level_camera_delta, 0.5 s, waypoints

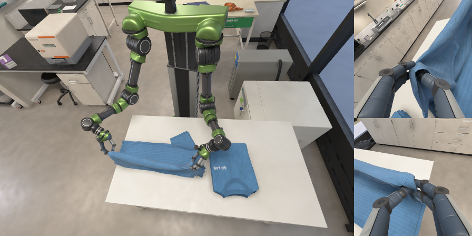R -524 966 399, 25 65 -72, -95 4 -29, 0, tips 0 -9 145, 12 5 146, -12 4 146. L 19 955 288, -63 45 -63, -37 54 75, 0, tips 0 4 145, 12 -4 147, -12 -3 147. Base. Camera 1960, -6 83 56, 100 8 0

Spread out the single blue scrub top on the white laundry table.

R500503500500500500500t500530481i500476486m500477486 L500503500500500500500t500470480i500526485m500525485 B500500500
